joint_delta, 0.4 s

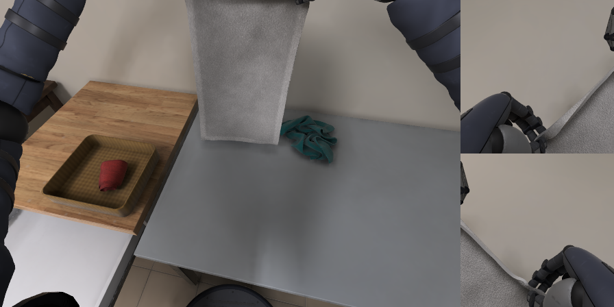R joints 82 36 -54 99 39 -62 42, 681 -106 1295, 60 19 -78, 74 23 63, 1, tips 16 43 122, 21 59 126, 4 58 125, -12 52 122, -28 54 109. L joints 79 36 -46 82 70 -49 3, 717 140 1294, 52 -36 -77, -64 44 -63, 0, tips 16 -43 122, 21 -59 126, 4 -57 125, -12 -51 122, -28 -54 110. Torso joints 742. Base. Head 4 52. Camera 126 5 1446, 62 4 -79, 7 -100 0

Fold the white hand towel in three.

R536472511426519526454499t500510496i499489496m500497499r500501500l500501500 L546454510414517502452499t501490496i500511497m500504498r500500500l500500500 B500500500 E500499
